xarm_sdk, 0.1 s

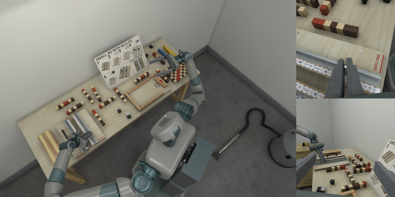R 403 -456 304, 60 80 -7, 78 -60 -19, 128. L 584 131 60, 8 -64 -76, -99 -13 0, 6. Base. Camera 10 328 1472, 23 -42 -88, -85 -52 2
right.set_servo_cartesian([402.8, -456.0, 304.0, -110.8, -78.5, -16.5])
right.set_gripper_position(850)
left.set_servo_cartesian([583.9, 131.2, 59.8, 179.7, -40.4, -82.3])
left.set_gripper_position(40)
base.move(0.0, 0.0, 0.0)

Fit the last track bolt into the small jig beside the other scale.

right.set_servo_cartesian([402.6, -456.1, 304.2, -110.6, -78.6, -16.6])
left.set_servo_cartesian([634.4, 113.5, 59.9, 180.1, -40.3, -82.2])
left.set_gripper_position(0)
